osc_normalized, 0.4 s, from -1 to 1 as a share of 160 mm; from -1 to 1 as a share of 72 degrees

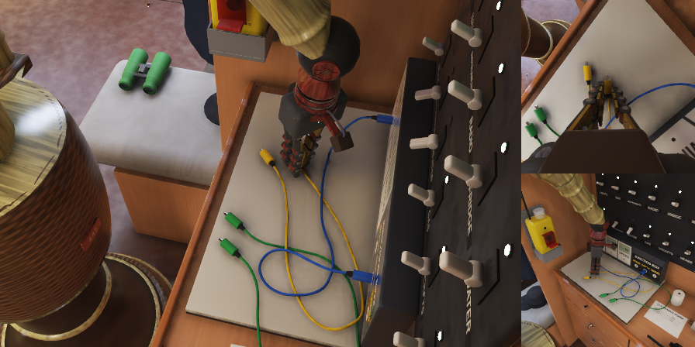R 531 199 919, -11 9 -99, 68 74 -1, 15. Camera 638 -365 1648, -18 57 -80, 95 30 0

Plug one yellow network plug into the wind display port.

[0.006, 0.001, 0.011, 0.003, 0.002, -0.001, 1.00]
